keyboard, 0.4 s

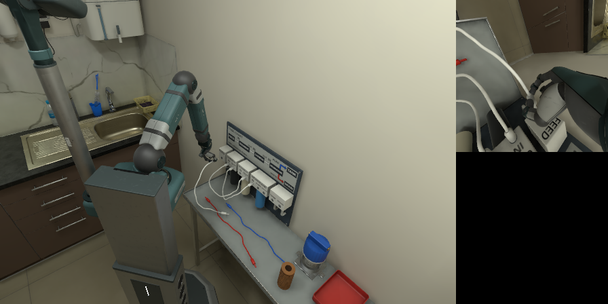R -56 950 1193, 64 76 -1, -58 50 64, 3, tips 18 33 107, 22 57 108, 7 45 62. Base. Camera 1933, 1 59 81, 100 -3 0

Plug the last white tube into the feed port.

> d8 f5 w4 e1 x3 thumb 0 -6 3 index -2 6 3
